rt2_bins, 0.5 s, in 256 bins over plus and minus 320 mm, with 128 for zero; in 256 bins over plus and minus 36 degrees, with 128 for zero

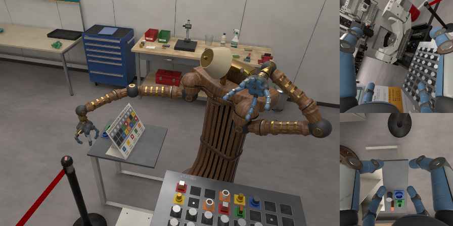R 787 -632 986, -1 0 -100, -23 -97 0, 90, tips 0 -54 179, 55 0 179, 0 55 179, -54 0 179. L 337 336 1656, 95 16 -28, 10 -97 -22, 195, tips 0 110 179, 110 0 179, 0 -110 179, -110 0 179. Base. Camera 1315 805 2346, -56 -57 -61, -73 68 3

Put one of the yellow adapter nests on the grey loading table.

0 132 182 134 128 128 184 138 128 128 128 128 128 128 128 128 128 128 128 128 128 128 128 128 128 128 0 128 128 128 128 128 128 128 128 128 128 128 128 128 128 128
